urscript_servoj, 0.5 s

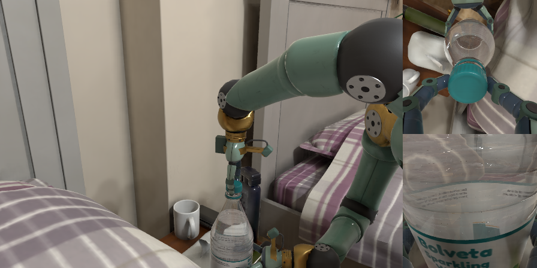R joints 8 22 -44 117 110 64 -10, 414 -114 156, 96 -26 -8, -26 -97 0, 78, tips 0 -44 96, 0 45 96. L joints 141 -11 -124 77 -41 66 134, 419 -115 316, 0 0 -100, 37 93 0, 24, tips 0 16 96, 0 -19 96. Torso joints 130. Camera 504 416 605, -4 -95 -32, -100 4 0
servoj([0.1480, 0.3852, -0.7627, 2.0380, 1.9197, 1.1200, -0.1717]) # right
rq_move(16) # right
set_thumb([0.000, -0.044, 0.096]) # right
set_index([0.000, 0.045, 0.096]) # right
servoj([2.4658, -0.1907, -2.1719, 1.3496, -0.7135, 1.1502, 2.3340]) # left
rq_move(180) # left
set_thumb([0.000, 0.016, 0.096]) # left
set_index([0.000, -0.019, 0.096]) # left
set_torso([0.130])

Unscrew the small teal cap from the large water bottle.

servoj([0.1489, 0.3849, -0.7623, 2.0371, 1.9205, 1.1193, -0.1710]) # right
rq_move(62) # right
set_thumb([0.000, 0.008, 0.084]) # right
set_index([0.000, -0.016, 0.078]) # right
rq_move(225) # left
set_thumb([0.000, -0.012, 0.079]) # left
set_index([0.000, 0.020, 0.069]) # left
